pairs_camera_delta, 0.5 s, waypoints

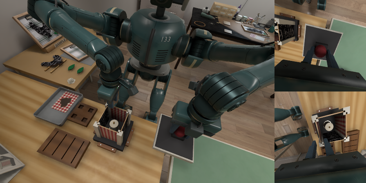R -99 41 502, -11 62 78, -31 72 -62, 26. L 138 130 401, -12 62 78, 94 32 -11, 39. Base. Camera 610, 11 -62 -78

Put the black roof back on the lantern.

R: position x=-154 y=-59 z=+10 rotation rx=+0.2 ry=+0.0 rz=+0.1 | L: position x=-141 y=-48 z=+16 rotation rx=+0.0 ry=+0.1 rz=-0.1 grip=-10 | base forward=+0 left=+0 turn_left=+0.0
